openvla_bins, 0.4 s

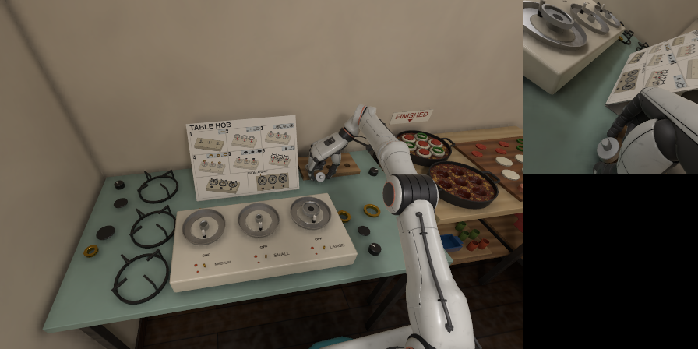R 252 7 1093, 0 74 67, -99 11 -12, 27, tips 22 33 177, 21 101 178, 9 62 106, -14 57 94, -30 55 85. Base. Camera 762, 0 -74 -67

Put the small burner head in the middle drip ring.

128 128 128 128 128 128 33 128 132 128 128 123 128 128 128 128 128 128 128 128 128 128 128 128 128
